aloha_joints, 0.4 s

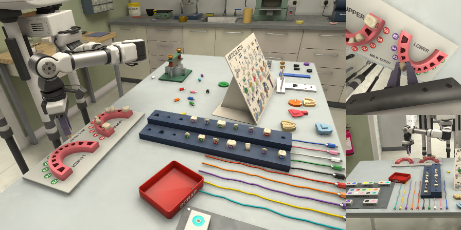R joints 14 95 81 111 -97 -98 30, 405 -428 102, 1 1 -100, 41 -91 0, 16. Torso joints 621. Base. Camera 854 -1025 531, -12 85 -52, 99 12 -5
[0.239, 1.656, 1.410, 1.934, -1.702, -1.705, 0.529, 0.14, 0.621, 0.000, 0.000, 0.000]

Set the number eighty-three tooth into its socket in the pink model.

[0.234, 1.640, 1.423, 1.936, -1.682, -1.694, 0.541, 0.00, 0.621, 0.000, 0.000, 0.000]
